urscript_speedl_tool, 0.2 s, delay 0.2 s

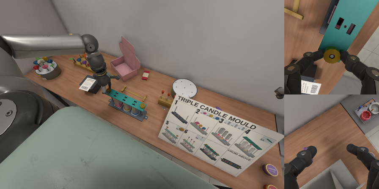R 594 401 228, 52 81 26, 52 -6 -85, 52, tips 0 -36 145, 23 103 129, 0 34 146, -23 103 129. L -215 594 434, 1 100 0, -12 0 -99, 26, tips 0 23 145, 23 -101 130, 0 -20 146, -23 -102 130. Base. Head 29 56. Camera 1534, 0 83 55, 100 0 0

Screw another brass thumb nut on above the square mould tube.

speedl(in_tool([0.000, 0.001, 0.001, 0.00, 0.00, 0.00]), a=5) # right
rq_move(148) # right
set_thumb([0.000, 0.000, 0.000]) # right
set_index([0.000, 0.000, 0.000]) # right
set_middle([0.000, 0.000, 0.000]) # right
set_ring([0.000, 0.000, 0.000]) # right
speedl(in_tool([0.002, 0.001, 0.002, 0.02, 0.00, 1.40]), a=5) # left
rq_move(238) # left
set_thumb([0.000, -0.005, -0.001]) # left
set_index([0.000, 0.019, 0.016]) # left
set_middle([0.000, 0.000, 0.000]) # left
set_ring([0.000, 0.025, 0.021]) # left
set_base([0.000, 0.000, 0.00])
set_head([0.00, 0.00])
